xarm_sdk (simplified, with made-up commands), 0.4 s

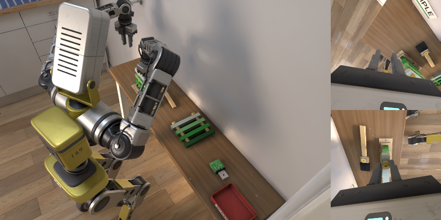R 422 44 163, 0 0 -100, -100 6 0, 21. L 526 317 201, -1 0 -100, 20 -98 0, 30. Base. Camera -201 -595 973, 50 43 -76, 67 -74 2
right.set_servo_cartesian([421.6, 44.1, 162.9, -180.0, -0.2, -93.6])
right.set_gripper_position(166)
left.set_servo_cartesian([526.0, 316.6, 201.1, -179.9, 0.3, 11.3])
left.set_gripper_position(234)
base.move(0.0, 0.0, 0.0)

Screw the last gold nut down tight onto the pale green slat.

right.set_servo_cartesian([421.6, 44.3, 162.9, -180.0, -0.2, -100.0])
right.set_gripper_position(236)
left.set_servo_cartesian([526.0, 316.5, 201.0, -179.9, 0.3, 11.3])
base.move(-0.1, 0.0, 0.0)
